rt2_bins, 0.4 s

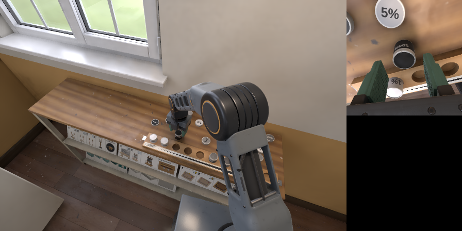R 460 275 67, 0 -1 -100, -26 -97 1, 54. Base. Camera 14 186 718, 62 16 -77, 25 -97 0

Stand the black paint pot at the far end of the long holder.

0 128 128 117 128 128 128 109 128 128 128
